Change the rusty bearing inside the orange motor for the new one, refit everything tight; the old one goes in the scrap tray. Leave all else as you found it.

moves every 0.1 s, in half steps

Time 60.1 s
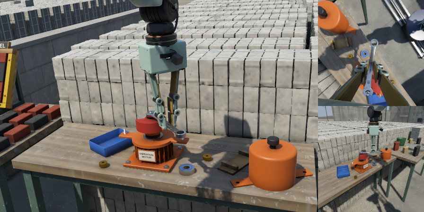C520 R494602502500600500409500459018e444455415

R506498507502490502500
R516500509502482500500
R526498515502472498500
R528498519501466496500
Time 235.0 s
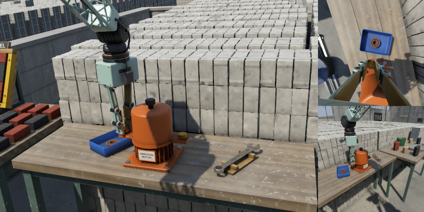C520 R456620538500600500576500565026e424477440

R500500500500584500500
R500500498500582500500
R500500498500556500500
R500500498500524500500
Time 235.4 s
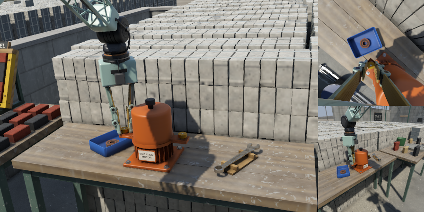C520 R456620538500600500598500519026e424478440

hold
hold
R500500498500504500510
R500500498500496500508
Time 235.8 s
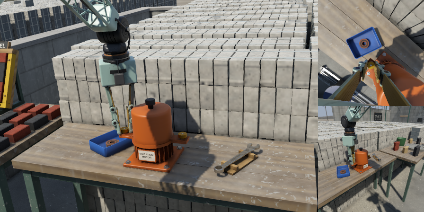C520 R456620538500600500599500517032e424478440

R500500498500468500500
R500498500500438500500
R500500502500422500500
R500500500500420500500
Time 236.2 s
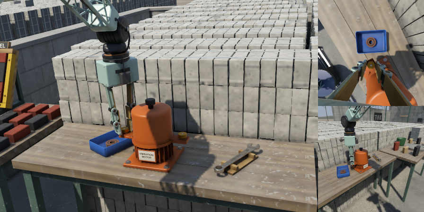C520 R456620538500600500581500559035e424477440

R500500500500420500500
R500500500500420500500
R500500500500428500465
R500500500500458500500
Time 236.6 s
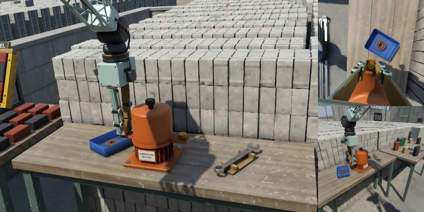C520 R456620538500600500539500592029e424477440

hold
hold
R500500500500510500500
R500500500500540500500
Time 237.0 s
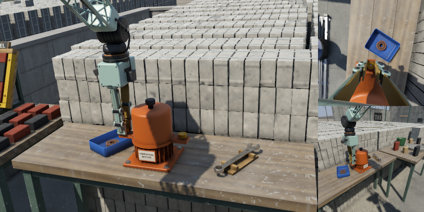C520 R456620538500600500542500591027e424477440

R500500500500568500500
R500498500500580500500
R500498500500586500500
R500498500500580500500
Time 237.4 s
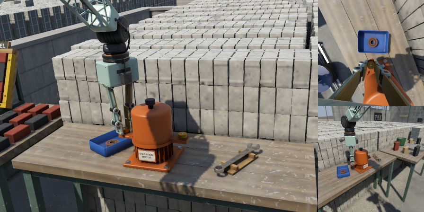C520 R456620538500600500584500554026e424478440

R500498500500552500500
hold
hold
hold
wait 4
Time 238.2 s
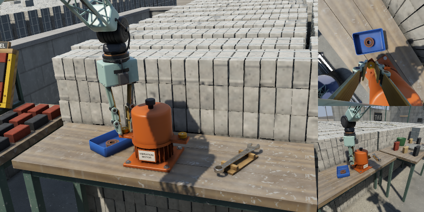C520 R456620538500600500590500543027e424478440

R500496500500506500510
R500496500500498500508
R500496498500470500500
R500502498500440500500
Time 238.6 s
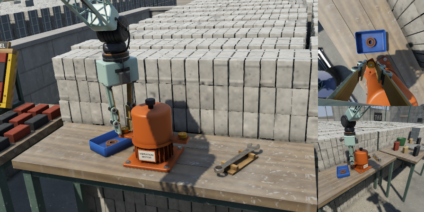C520 R456619538500600500583500556035e424477440

R500502500500424500500
R500500500500420500500
R500500500500420500500
R500500500500420500500
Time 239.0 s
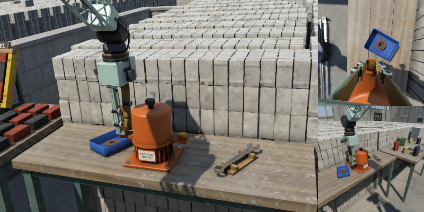C520 R456619538500600500537500593035e424477440

R500500500500428500465
R500500500500458500500
hold
hold
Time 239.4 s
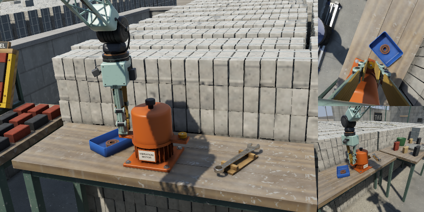C520 R456619538500600500512500599028e424477440

R500500500500510500500
R500500500500540500500
R500500500500568500500
R500498500500582500500
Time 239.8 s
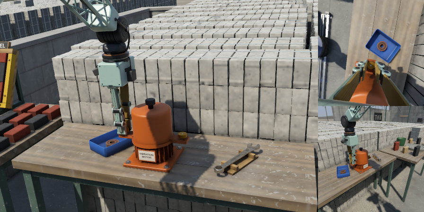C520 R456620538500600500542500591028e424477440

R500498500500590500500
R502498500500590500500
R502498498502586500500
R500498500500584500500
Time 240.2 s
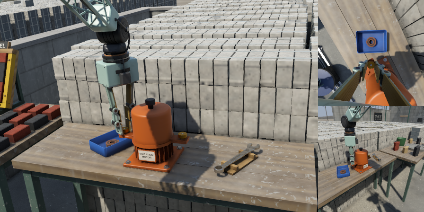C520 R456620538500600500588499548027e424477440

R500496500500582502500
R500498502500562500500
R500498498500530500500
R500498500
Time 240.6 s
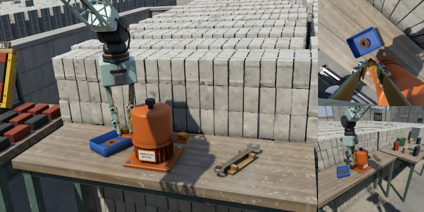C520 R456620538500600500599500517028e424477440

hold
R500496500500504500510
R500496500500504500507
hold
hold
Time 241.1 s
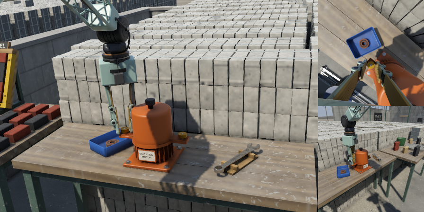C520 R456619538500600500599500516035e424477440

hold
hold
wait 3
R500502500
hold
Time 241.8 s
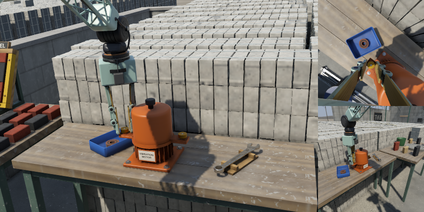C520 R456619538500600500599500515035e424477440

R500502500
hold
hold
R500472500500496500500
R500440500500490500521
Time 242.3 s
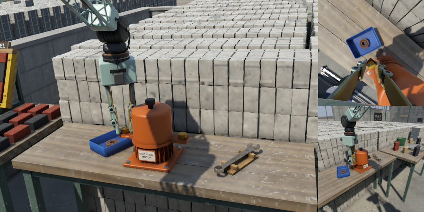C520 R456618538500600500599500516035e424477440

R496412501500480500500
R495404503500470500540
R487402507498466500534
R481398508498466500540
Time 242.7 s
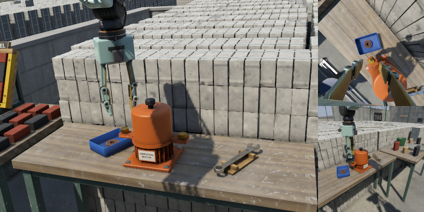C520 R455598538500600501594499535074e421467435

R472406512498466500529
R466410513498466500522
R466428513498472500500
R474450512498480500500
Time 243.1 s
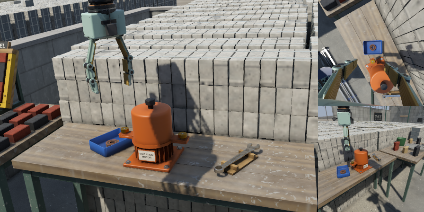C520 R448579541501600500583499556110e416461432

R483482508498486502500
R489502504500492502500
R495512503500496500500
R496508501500498500500
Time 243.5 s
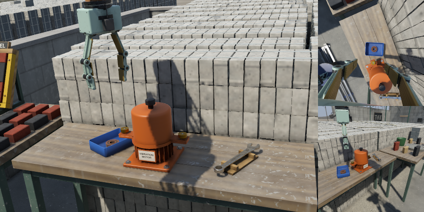C520 R445577542500600500578500562110e415461432

hold
hold
hold
hold
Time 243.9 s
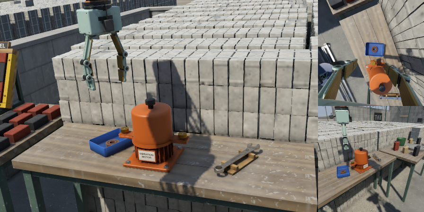C520 R445578542500600500578500562110e415461432

hold
hold
hold
hold
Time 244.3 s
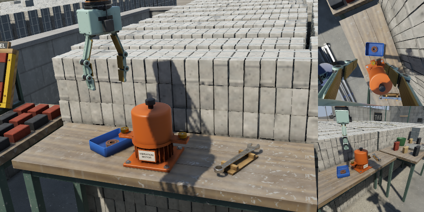C520 R445578542500600500578500562110e415461432

hold
hold
hold
hold
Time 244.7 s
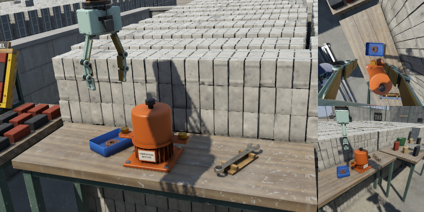C520 R445578542500600500578500562110e415461432

done
